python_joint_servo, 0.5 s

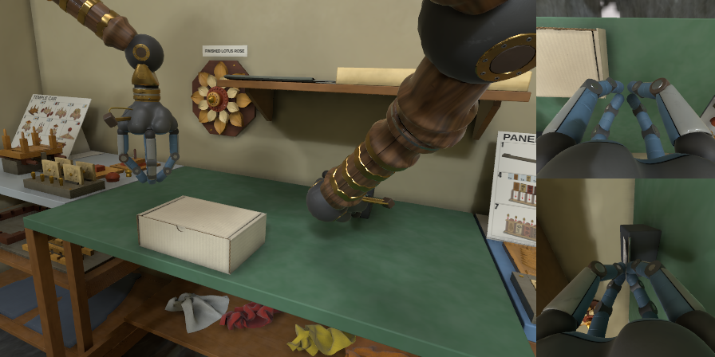R joints 36 66 -125 64 -39 -45 1, 969 -273 92, 98 1 -21, -16 71 -69, 1, tips 0 -10 179, 11 0 178, 0 10 179, -10 0 179. L joints 29 97 -127 91 97 -53 12, 707 165 133, 0 0 -100, -70 72 0, 16, tips 0 18 179, 17 0 178, 0 -18 179, -17 0 179. Torso joints 413. Base. Camera 94 -394 360, 89 36 -27, 39 -92 4
right.servo_j([0.623, 1.150, -2.174, 1.122, -0.676, -0.782, 0.024])
right.gripper.move(0.001)
right.move_thumb(0.000, -0.010, 0.179)
right.move_index(0.011, 0.000, 0.178)
right.move_middle(0.000, 0.010, 0.179)
right.move_ring(-0.010, 0.000, 0.179)
left.servo_j([0.505, 1.692, -2.208, 1.596, 1.701, -0.933, 0.210])
left.gripper.move(0.016)
left.move_thumb(0.000, 0.018, 0.179)
left.move_index(0.017, 0.000, 0.178)
left.move_middle(0.000, -0.018, 0.179)
left.move_ring(-0.017, 0.000, 0.179)
torso.move(0.413)
base.move(0.000, 0.000, 0.000)

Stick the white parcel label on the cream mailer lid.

right.servo_j([0.734, 1.218, -2.204, 1.371, -0.611, -0.877, -0.088])
right.gripper.move(0.000)
right.move_thumb(0.000, 0.002, 0.171)
right.move_index(-0.004, 0.000, 0.169)
right.move_middle(0.000, -0.008, 0.168)
right.move_ring(0.008, 0.000, 0.167)
left.servo_j([0.504, 1.691, -2.207, 1.593, 1.704, -0.935, 0.207])
left.move_index(0.018, 0.000, 0.179)
torso.move(0.412)
